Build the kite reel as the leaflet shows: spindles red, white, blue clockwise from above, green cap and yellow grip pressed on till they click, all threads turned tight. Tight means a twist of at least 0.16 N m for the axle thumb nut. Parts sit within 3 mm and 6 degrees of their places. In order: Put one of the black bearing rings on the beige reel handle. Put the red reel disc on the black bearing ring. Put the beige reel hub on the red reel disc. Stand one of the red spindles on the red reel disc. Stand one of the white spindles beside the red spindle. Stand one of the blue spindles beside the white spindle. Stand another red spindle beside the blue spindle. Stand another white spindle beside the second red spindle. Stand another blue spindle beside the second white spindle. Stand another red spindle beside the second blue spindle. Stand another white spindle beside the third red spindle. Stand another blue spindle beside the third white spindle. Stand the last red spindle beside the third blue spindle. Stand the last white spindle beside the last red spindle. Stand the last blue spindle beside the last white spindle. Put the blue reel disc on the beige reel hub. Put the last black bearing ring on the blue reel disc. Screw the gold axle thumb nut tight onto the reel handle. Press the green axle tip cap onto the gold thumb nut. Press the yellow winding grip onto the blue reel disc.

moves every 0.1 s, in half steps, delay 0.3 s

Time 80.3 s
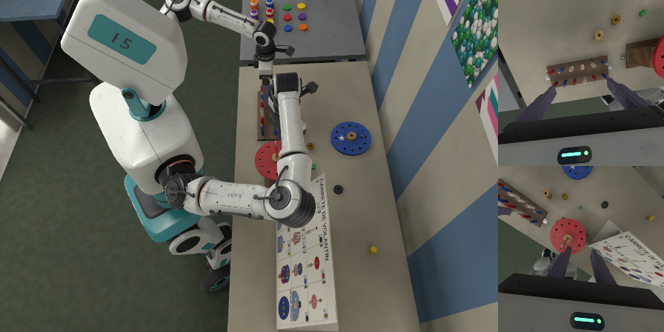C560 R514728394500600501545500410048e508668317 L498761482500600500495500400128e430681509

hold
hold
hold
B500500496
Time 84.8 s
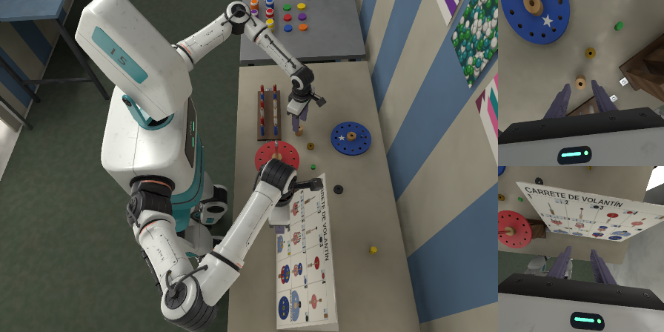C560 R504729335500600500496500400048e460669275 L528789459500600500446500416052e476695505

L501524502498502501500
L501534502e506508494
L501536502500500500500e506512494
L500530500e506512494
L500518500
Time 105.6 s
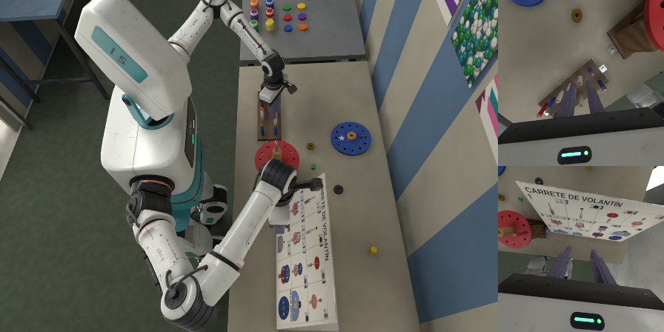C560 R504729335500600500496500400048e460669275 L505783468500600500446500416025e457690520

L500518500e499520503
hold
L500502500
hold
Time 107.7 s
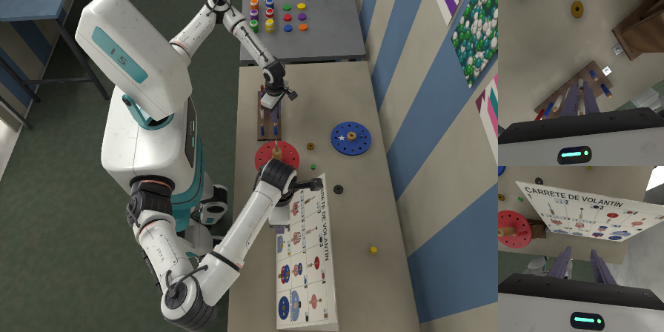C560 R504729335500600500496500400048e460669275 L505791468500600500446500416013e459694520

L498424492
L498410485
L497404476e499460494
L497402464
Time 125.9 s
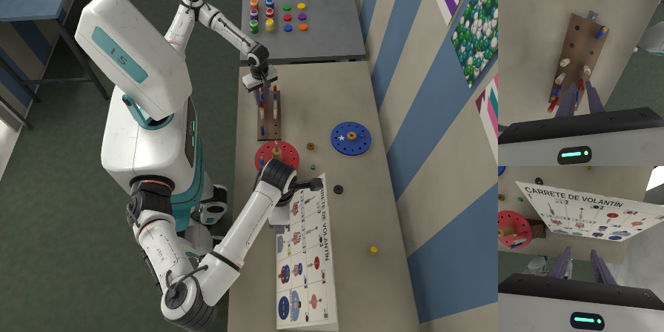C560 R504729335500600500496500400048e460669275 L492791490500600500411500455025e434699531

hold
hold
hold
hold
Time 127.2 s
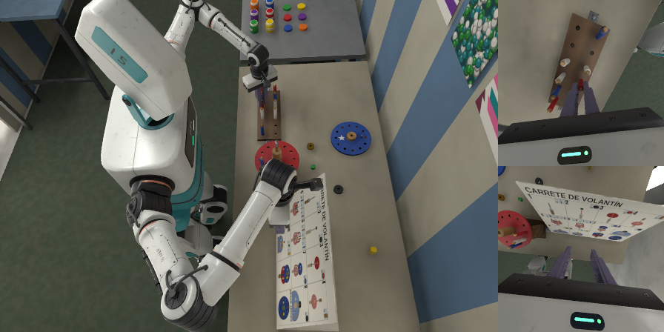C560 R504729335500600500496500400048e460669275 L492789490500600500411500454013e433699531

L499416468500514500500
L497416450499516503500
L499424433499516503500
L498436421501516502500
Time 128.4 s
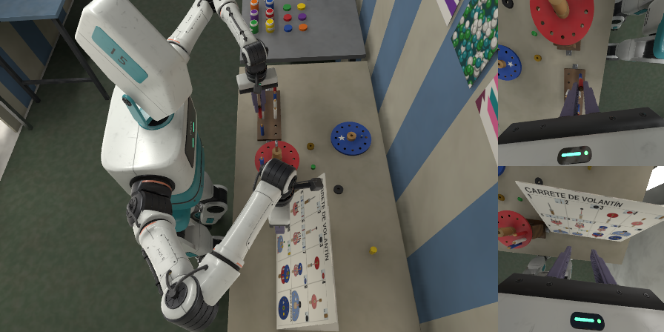C560 R504729335500600499496499400048e460669275 L490753448500600501401500484013e460680516

L499496395498516501500e565478415
L498502398497514499500e557484413
L499510411497514499500
L500516427497512499500
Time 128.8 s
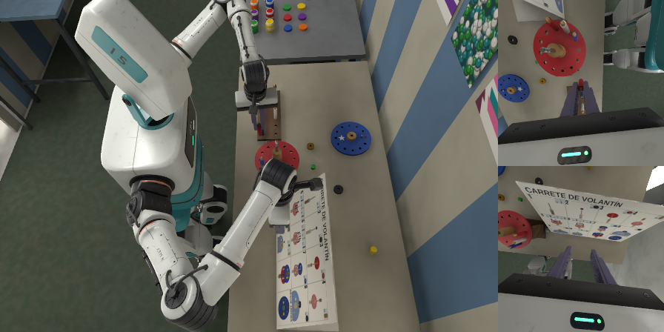C560 R504729335500600499496499400048e460669275 L490751425500600501400500496013e475673498

L500520458499508498500
L499520484
L500512496
hold
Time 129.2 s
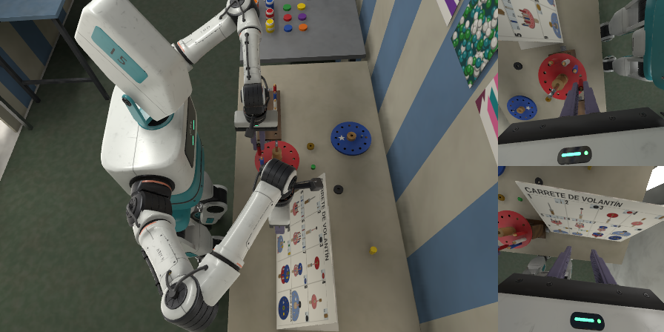C560 R504729335500600500496500400048e460669275 L489754410500600501400500505013e484673483

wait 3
L501502502
L500504500
L500508500
L500508500
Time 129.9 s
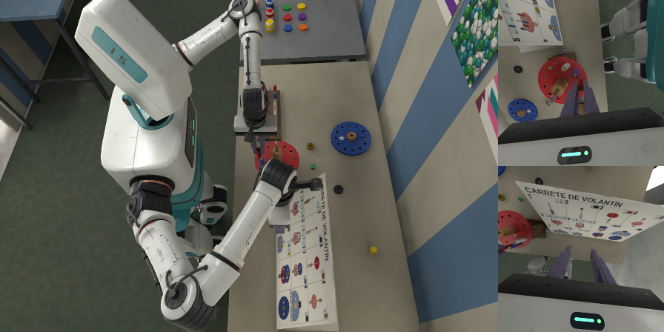C560 R504729335500600500496500400048e460669275 L489756409500600500400500505013e484674483

L500510500
L500510500
L500510500
L499508503
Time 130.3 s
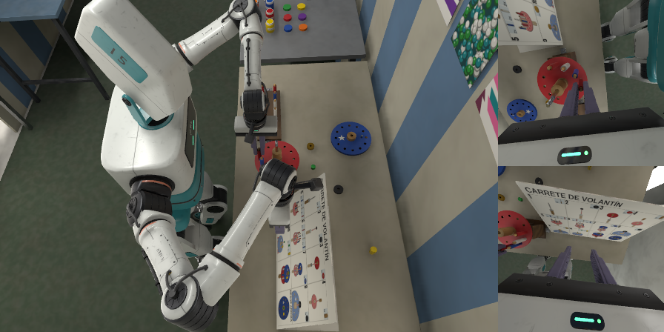C560 R504729335500600500496500400048e460669275 L489757409500600500400500505013e485675483

L499506503
hold
L500502500
hold
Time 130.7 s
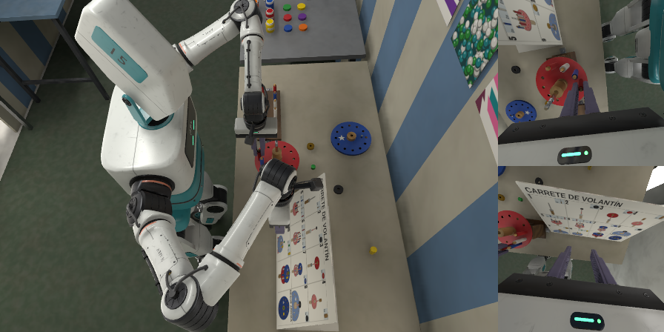C560 R504729335500600500496500400048e460669275 L489759410500600500400500505013e485676483

hold
L500500500500500500512
hold
hold
hold
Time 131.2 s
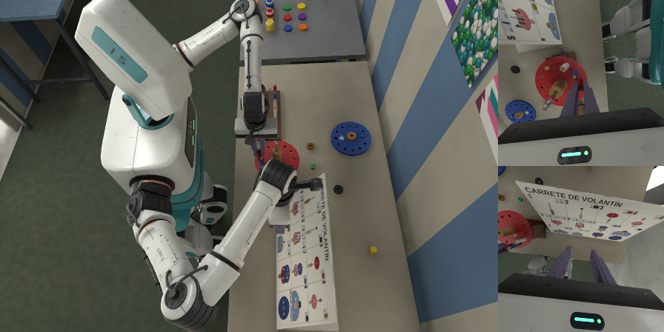C560 R504729335500600500496500400048e460669275 L489760410500600500400500505013e485676483

hold
hold
L500488500
L501474502
L502466508e487480510
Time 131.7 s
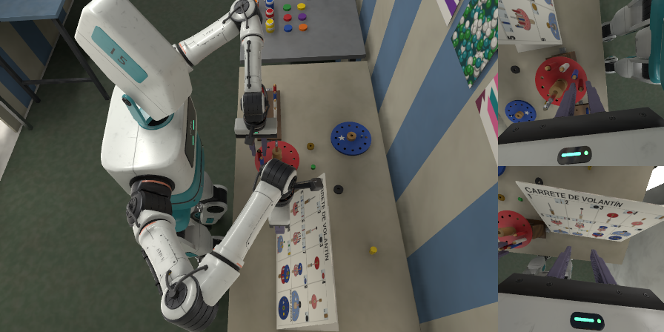C560 R504729335500600500496500400048e460669275 L489760410500600500400500505025e485676483

L504464518e482480520
L509478546e475496544
L515494573e467510568
L520512589e459520579
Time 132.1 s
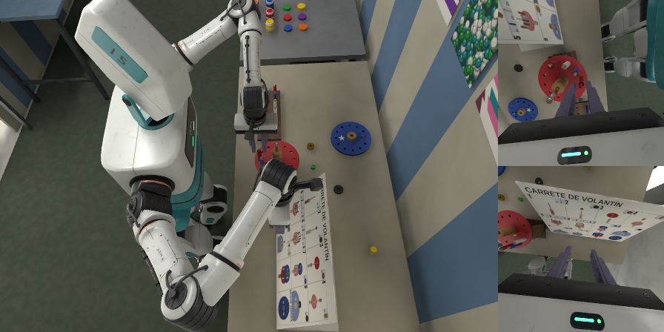C560 R504729335500600500496500400048e460669275 L490753412501600500400501505025e483673486

L521522595e454526578
L519528596
L518532594
L520536593
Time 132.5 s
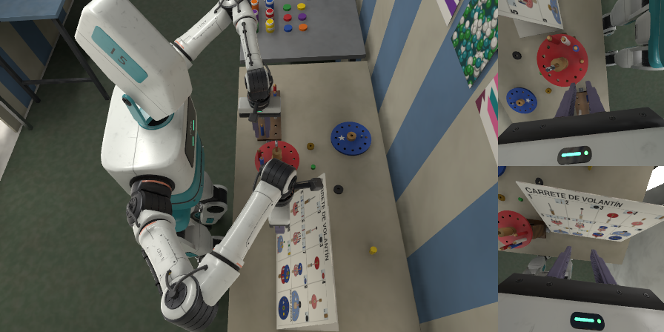C560 R504729336500600500496500400048e460669275 L494754430500600499400500505025e474677502

L522538592
L521540591e451528542
L518542590e450526538
L519546587e453530534
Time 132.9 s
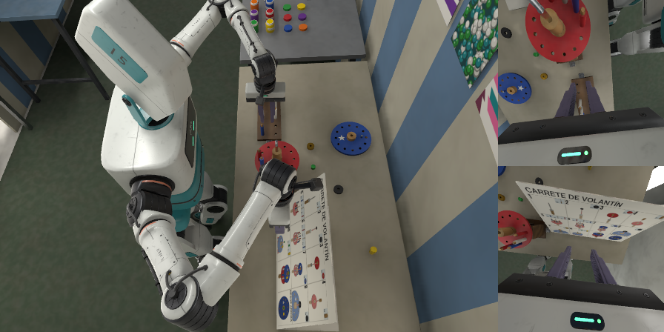C560 R504729335500600500496500400048e460669275 L498762450500600499400500505025e462685516

L519550584e461526524
L517552577
L513548563
L508540540
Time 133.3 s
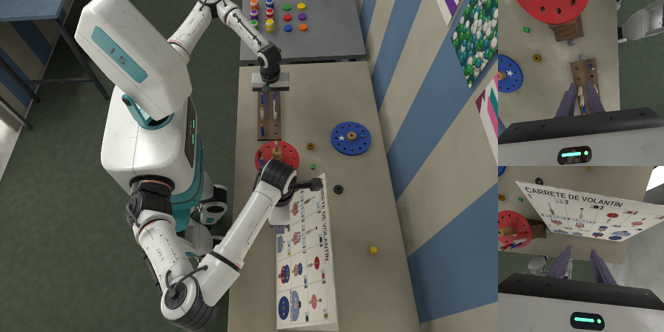C560 R504729335500600500496500400048e460669275 L503772469500600500400500505025e452691523

L503530517
L502516503
L500504500500500500500
hold
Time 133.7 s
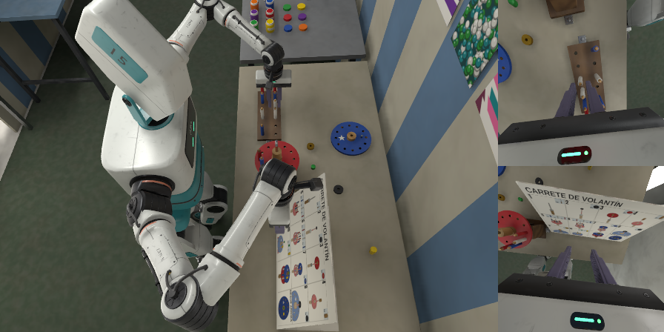C560 R504729336500600500496500400048e460669275 L505781479500600500400500505025e449695526

hold
hold
L504510500
L506520501
L503532501
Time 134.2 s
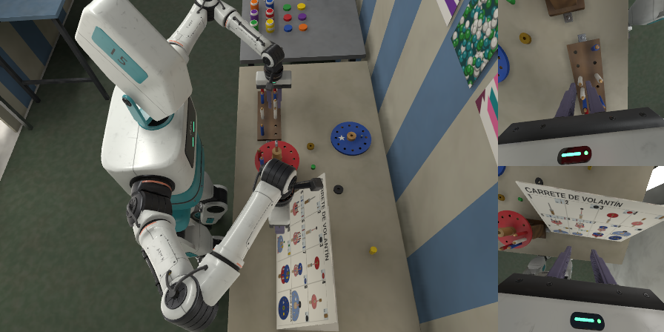C560 R504729335500600500496500400048e460669275 L504782479500600500400500505025e449695526

L500538500
L500530500
L500518500
L500508500
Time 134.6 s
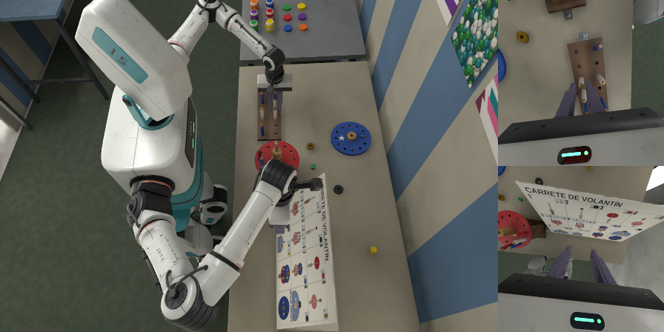C560 R504729335500600500496500400048e460669275 L505788479500600500400500505025e451697525

hold
hold
L500500500500500500483
hold
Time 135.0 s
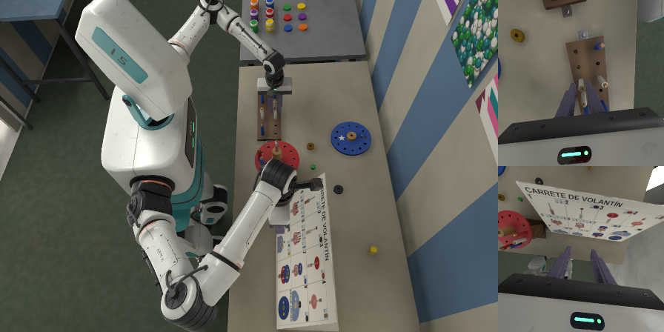C560 R504729335500600500496500400048e460669275 L505791479500600500400500505025e451698525

hold
hold
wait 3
L500500500500500500495
hold
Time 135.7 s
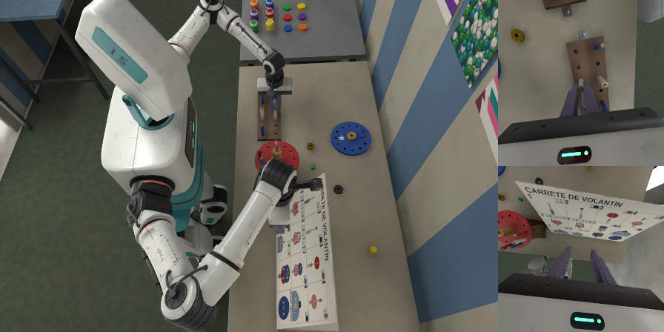C560 R504729335500600500496500400048e460669275 L505791479500600500400500505013e451698525

hold
L500486500
L501468497
L497444488500508500500
L494426475500514500500e499474498
L491418454501518502500e514464489
L488422435501520502500
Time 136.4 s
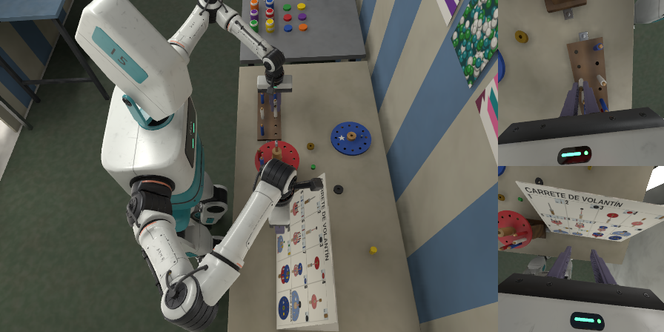C560 R504729336500600500496500400048e460669275 L505784478500600500400500508013e450696525

L482430422501520502500
L480438414498520501500
L479446409498520501500
L482452406498520501500
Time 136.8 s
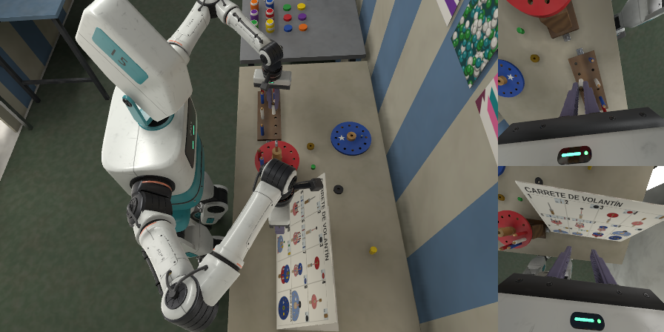C560 R504729335500600500496500400048e460670275 L502767465500600501402500522013e454689522

L480458402500520500500e558460445
L479464400500520500500e557458439
L479470398498522501500e557468432
L479480398498520501500e554474427
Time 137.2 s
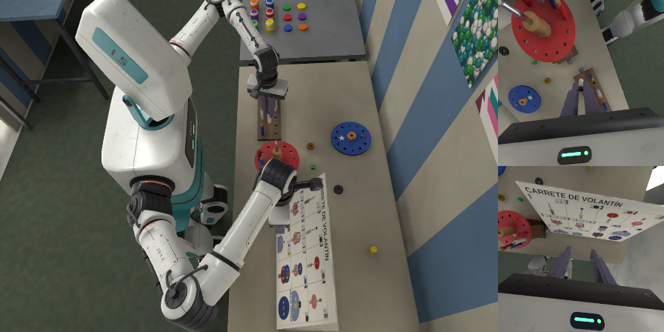C560 R504729335500600500496500400048e460669275 L498756444500600501407500536013e466681512

L481496408498518501500e548482428
L484510425498516501500
L489520455498510501500
L497524483497504499500
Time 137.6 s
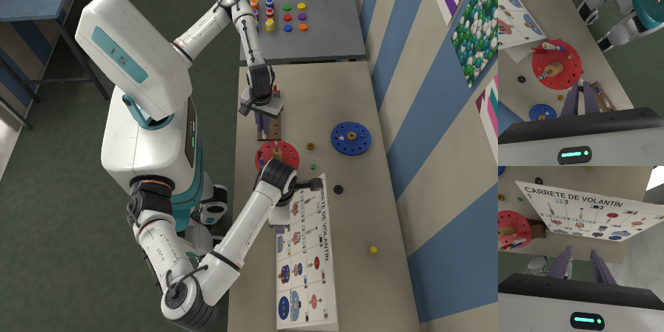C560 R504729335500600500496500400048e460669275 L493752423500600501413499550013e478675495

L501518497497502499500
hold
L500500500
hold
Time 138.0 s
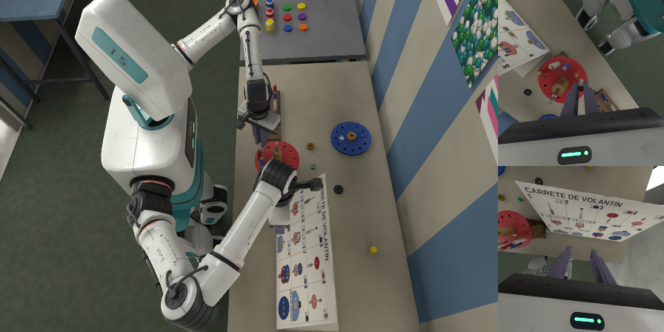C560 R504729336500600500496500400048e460669275 L491756417500600500416500554013e481676490

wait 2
L500502500
L500504500
L500508500
L500508500
L500508500
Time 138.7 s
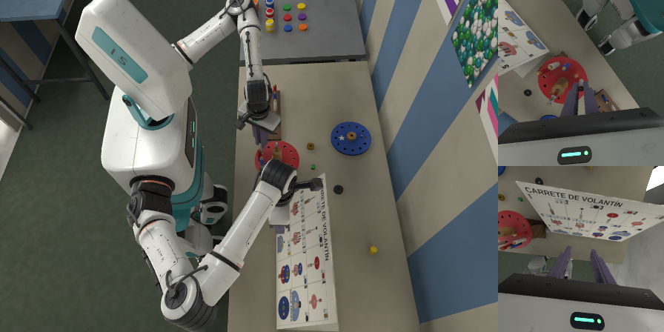C560 R504729335500600500496500400048e460669275 L491756417500600500416500554013e482677490

L500510500
L500510500
L498510501
hold
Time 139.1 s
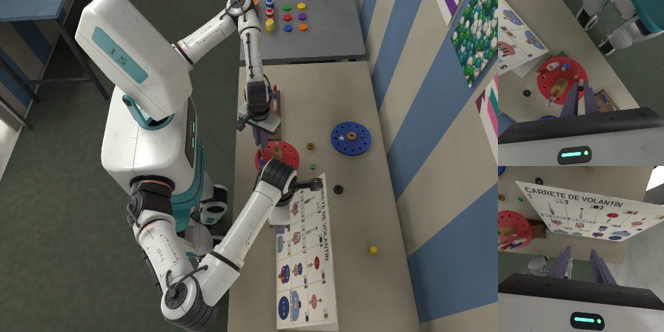C560 R504729335500600500496500400048e460669275 L491758417500600500416500554013e482678490

L500502500
hold
hold
L500500500500500500512
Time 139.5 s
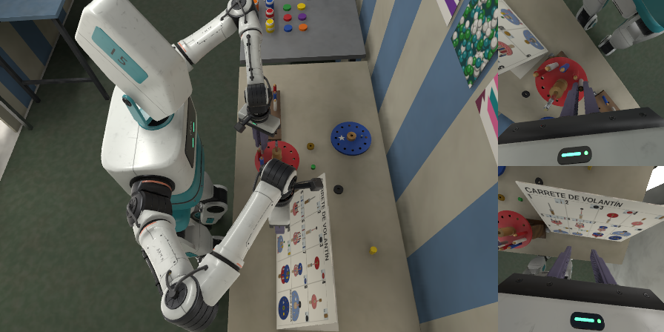C560 R504729335500600500496500400048e460669275 L491759417500600500416500554013e482678490

hold
hold
hold
hold
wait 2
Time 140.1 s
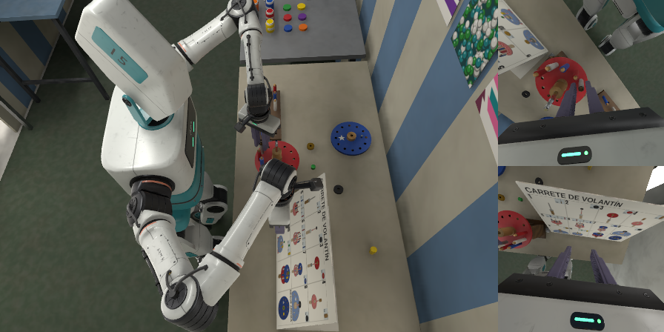C560 R504729335500600500496500400048e460669275 L491759417500600500416500554025e482678490

hold
L500488500
L500474500
L500458507
L500450519e480474517
L498466543
L497490568
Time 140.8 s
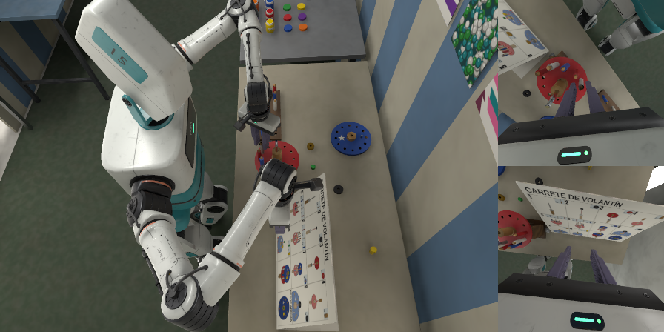C560 R504729335500600500496500400048e460669275 L491756417500600500416500554025e481676491

L498518584
L497540591
L498554588e444538570
L498560581e447536556
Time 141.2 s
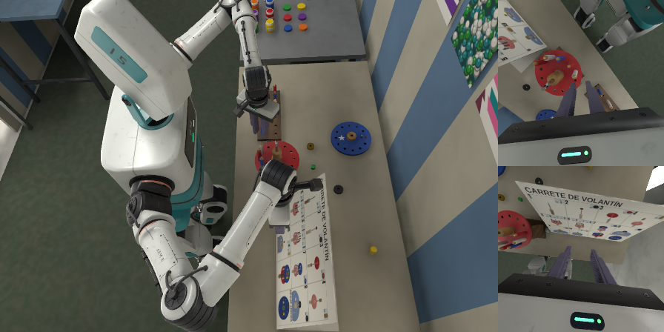C560 R504729335500600500496500400048e460669275 L491750428500600500416500554025e473677504

L498568574
L498574569
L499576555
L498572539502500499500
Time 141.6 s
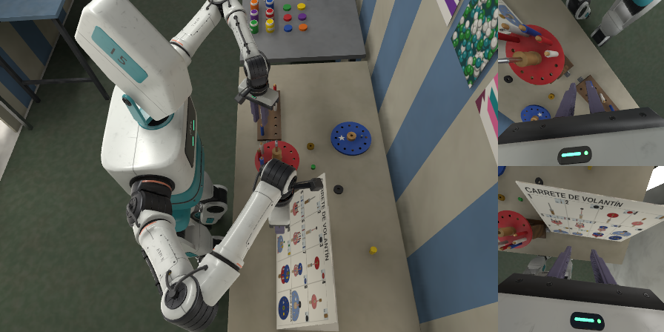C560 R504729335500600500496500400048e460669275 L491762447500600499416500554025e461686517

L499554522
L501534509
L501516502
hold
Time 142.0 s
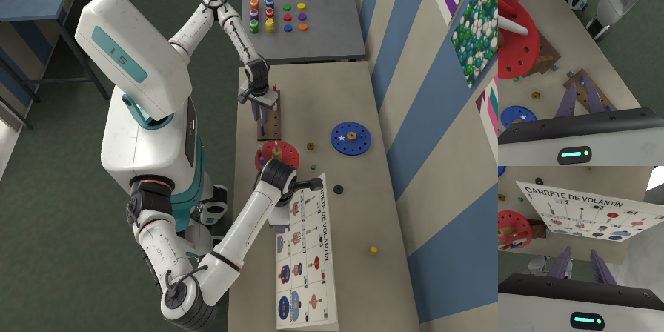C560 R504729335500600500496500400048e460669275 L490778457499600500416500555025e456694522

hold
hold
L500500500
hold
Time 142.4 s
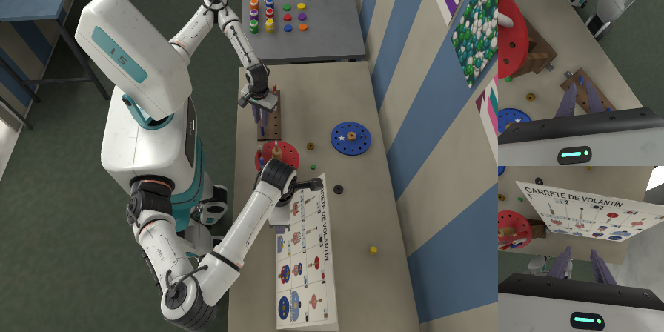C560 R504729335500600500496500400048e460669275 L491782458500600500416500555025e456695522

hold
L500512500
L501524502
L501534502e509508495
L500538500e512504493
L500530500e509506495
L500518500e503510498
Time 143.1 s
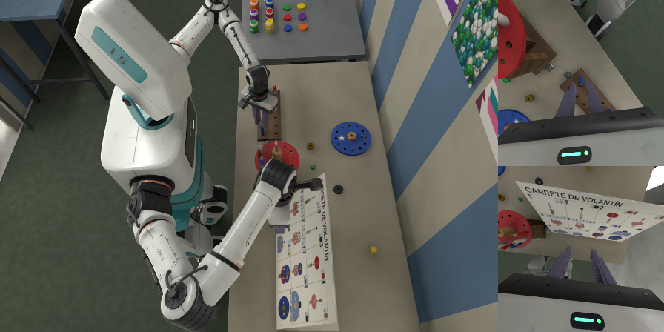C560 R504729335500600500496500400048e460669275 L491785458500600500416500554025e457696521

Le500506500
hold
hold
L500500500500500500483
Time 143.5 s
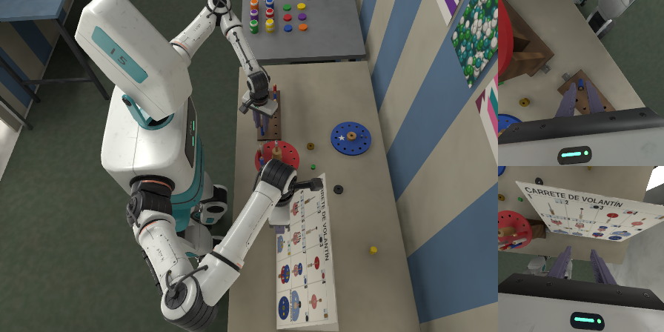C560 R504729335500600500496500400048e460669275 L491791458500600500416500555025e458698521

hold
hold
hold
hold
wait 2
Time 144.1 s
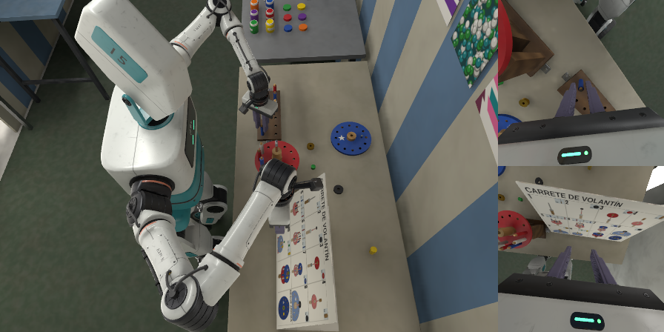C560 R504729335500600500496500400048e460669275 L491791458500600500416500554013e458698521

L500500500500500500495
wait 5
L500486500
L500468500
L502442492500508500500
L503420482500514500500
L506408464501518502500
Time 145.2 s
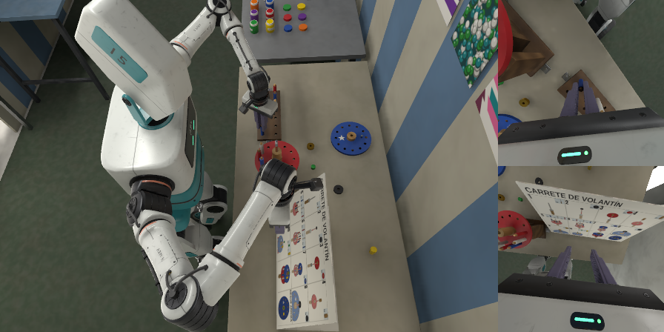C560 R504729335500600500496500400048e460669275 L491789458500600500416500554013e457696521

L510408447501518502500e538452467
L513416433500520500500e546448457
L514426423498520501500e552452447
L515436413498518501500
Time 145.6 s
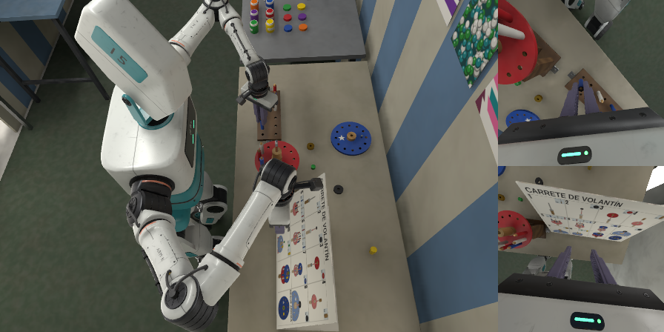C560 R504729336500600500496500400048e460669275 L492771452500600500422500563013e461688518

L517448410500518500500
L516470415500518500500
L511494430498514501500
L507512458497508499500
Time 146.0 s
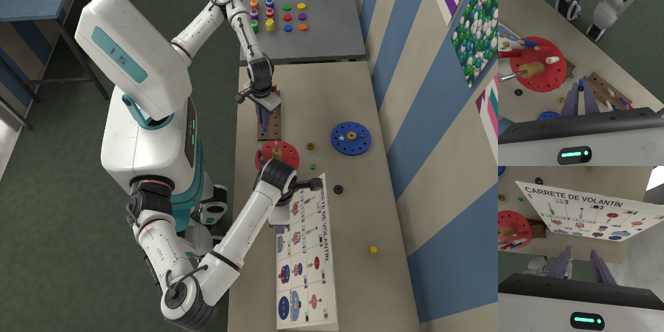C560 R504729336500600499496500400048e460669275 L495755435500600500432500574013e473679504

L504522483499504498500
L502516496e503504498
L500506500e498496501
hold
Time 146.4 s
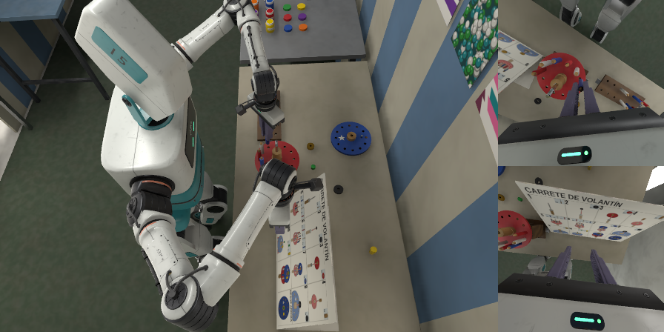C560 R504729335500600500496500400048e460669275 L497754422500600500439500579013e480679495

hold
hold
L500502500
L500504500
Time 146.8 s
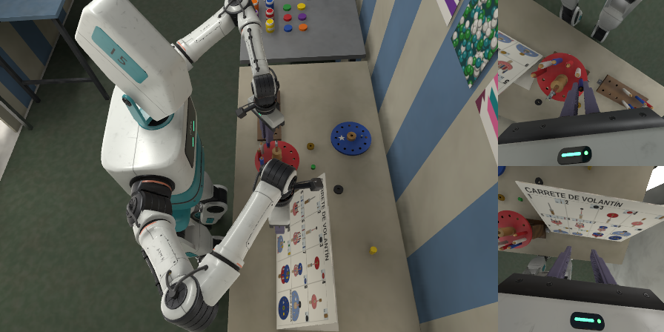C560 R504729335500600500496500400048e460669275 L497756422500600500440500580013e480678495

L500508500
L500508500
L500508500
L500510500
L500510500
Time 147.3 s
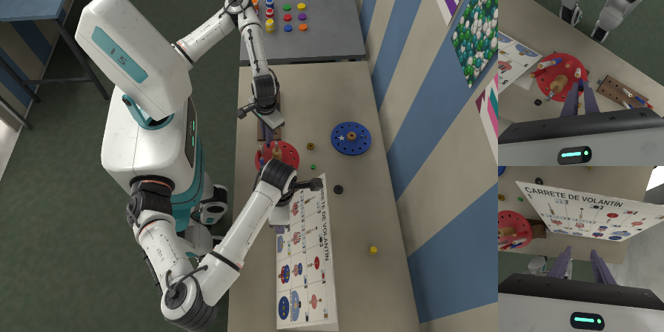C560 R504729335500600500496500400048e460669275 L497757422500600500440500580013e480679495

L500508500
L500506500
L500504500
hold
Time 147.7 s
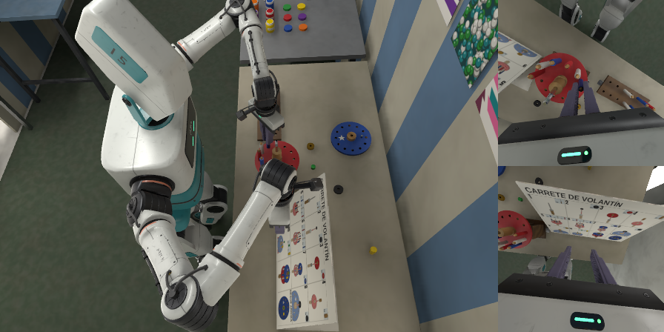C560 R504729335500600500496500400048e460669275 L497759422500600500440500580013e480680495

hold
L500500500500500500512
hold
hold
hold
